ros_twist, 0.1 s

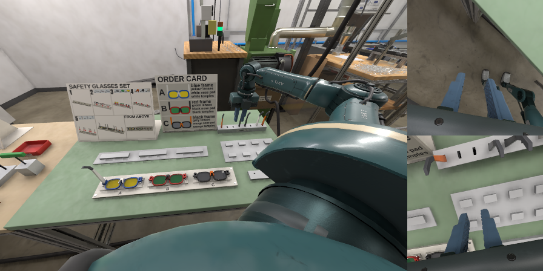R 393 -515 158, 1 2 -100, -55 -83 -3, 20. L 461 324 131, 0 0 -100, -9 -100 0, 32. Base. Head -40 42. Camera 94 -53 524, 57 -47 -67, -64 -77 0

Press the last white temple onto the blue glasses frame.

right_twist: {linear: {x: -0.079, y: -0.224, z: 0.014}, angular: {x: 0.00, y: 0.00, z: 0.00}}
right_gripper: {position: 0.020}
left_twist: {linear: {x: 0.000, y: 0.000, z: 0.000}, angular: {x: 0.00, y: 0.00, z: 0.00}}
left_gripper: {position: 0.032}
cmd_vel: {linear: {x: 0.000, y: 0.000}, angular: {z: 0.00}}
head: {pan: 0.00, tilt: 0.00}
